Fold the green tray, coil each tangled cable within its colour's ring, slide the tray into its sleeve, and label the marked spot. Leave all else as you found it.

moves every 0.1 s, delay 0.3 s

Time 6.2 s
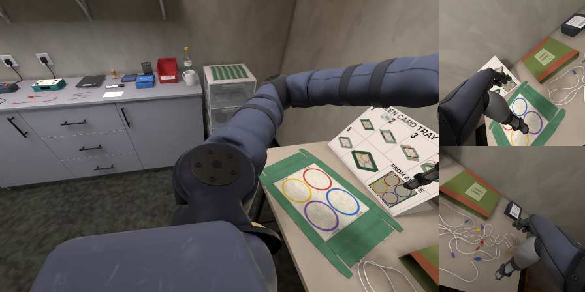C543 R612585203500600500599500511096t515488623i521606624m504606625r487607622l472604602e573560122 L604569300500600500401500489096t515512623i521394624m504394625r487393622l472396602e536554359 E583543

B495500502
B500500506
B501500513
B500500521
L496498501 B500500528
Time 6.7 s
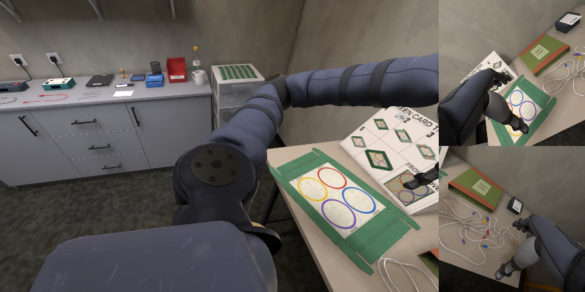C543 R612585203500600500599500511096t515488623i521606624m504606625r487607622l472604602e576560123 L604569300500600500401500489096t515512623i521394624m504394625r487393622l472396602e538554359 E583543

B500500534
L500500501 B500500541
R502501501 B500500547
B500500552
L498500501 B500500557
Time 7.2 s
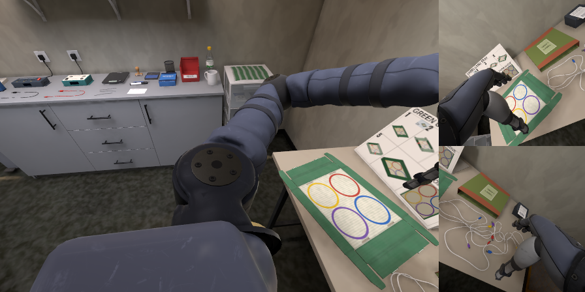C543 R612585202500600500599500511096t515488623i521606624m504606625r487607622l472604602e578560124 L604569301500600500401500489096t515512623i521394624m504394625r487393622l472396602e536554360 E583543

B500500563
L499500501 B500500568
R500500501 B500500572
B500500575
B500500579
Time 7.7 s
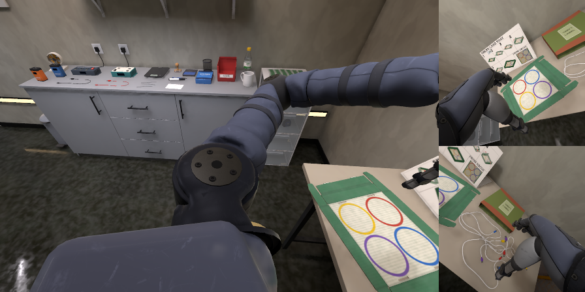C543 R612585203500600500599500511096t515488623i521606624m504606625r487607622l472604602e576560123 L604569301500600500401500489096t515512623i521394624m504394625r487393622l472396602e538554359 E583543

B500500581
B500500584
B500500585
B500500586
B500500586
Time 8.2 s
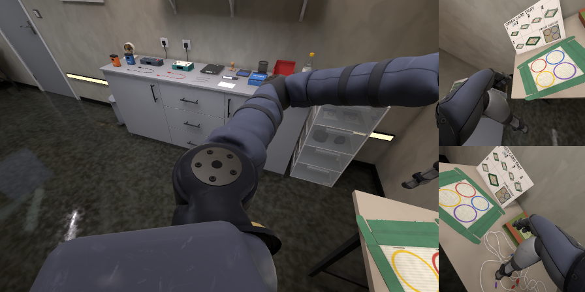C543 R612585203500600500599500511096t515488623i521606624m504606625r487607622l472604602e579560126 L604569301500600500401500489096t515512623i521394624m504394625r487393622l472396602e533554361 E583543

L499499500 B500500587
B500500586
B500500584
B500500582
B500500580
